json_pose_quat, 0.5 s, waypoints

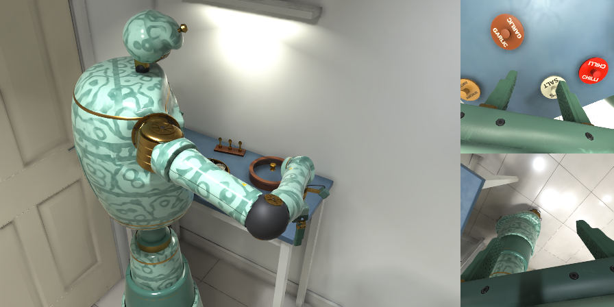R 386 -277 224, 0 0 -100, 0 -100 0, 110. L 117 515 82, 0 1 -100, -2 -100 -1, 59. Base. Camera -41 -1046 1051, 24 80 -55, 96 -28 3
{"right": {"position": [0.386, -0.277, 0.224], "rotation": [0.000, -1.000, 0.000, 0.000], "gripper": 0.110}, "left": {"position": [0.117, 0.515, 0.082], "rotation": [0.003, -1.000, 0.010, -0.001], "gripper": 0.059}, "base": [0.000, 0.000, 0.000]}

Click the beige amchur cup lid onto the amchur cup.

{"left": {"position": [0.043, 0.634, 0.072], "rotation": [0.002, -0.960, -0.278, -0.001]}}
